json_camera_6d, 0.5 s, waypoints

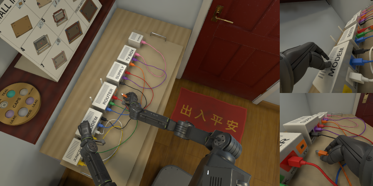R -93 21 1501, -63 -5 78, 51 -78 36, 4, tips 15 26 104, 13 48 105, 5 38 53, -9 36 47, -18 35 43. L -301 185 1321, -17 -6 98, 26 96 10, 0, tips 13 -31 104, 13 -50 105, 5 -37 62, -8 -33 56, -18 -33 50. Base. Camera 1397, 3 -41 -91
{"right": {"position": [-0.093, 0.021, 1.501], "rotation": [-0.590, -0.625, -0.511, 0.511, -0.779, 0.363], "gripper": 0.004, "thumb": [0.015, 0.026, 0.104], "index": [0.013, 0.048, 0.105], "middle": [0.005, 0.038, 0.053], "ring": [-0.009, 0.036, 0.047], "little": [-0.018, 0.035, 0.043]}, "left": {"position": [-0.301, 0.185, 1.321], "rotation": [0.949, -0.277, 0.149, 0.264, 0.959, 0.100], "gripper": 0.000, "thumb": [0.013, -0.031, 0.104], "index": [0.013, -0.050, 0.105], "middle": [0.005, -0.037, 0.062], "ring": [-0.008, -0.033, 0.056], "little": [-0.018, -0.033, 0.050]}, "base": [0.000, 0.000, 0.000]}

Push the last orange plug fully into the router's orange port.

{"right": {"position": [-0.095, 0.023, 1.505], "rotation": [-0.593, -0.626, -0.507, 0.510, -0.779, 0.366], "gripper": 0.000, "thumb": [0.014, 0.039, 0.100], "index": [0.015, 0.038, 0.101], "middle": [0.005, 0.038, 0.053], "ring": [-0.009, 0.036, 0.047], "little": [-0.018, 0.034, 0.043]}, "left": {"position": [-0.301, 0.190, 1.332], "rotation": [0.950, -0.275, 0.151, 0.263, 0.960, 0.091], "gripper": 0.029, "thumb": [0.009, -0.003, 0.106], "index": [0.013, -0.050, 0.105], "middle": [0.005, -0.037, 0.062], "ring": [-0.008, -0.033, 0.056], "little": [-0.018, -0.033, 0.049]}, "base": [0.000, 0.000, 0.000]}
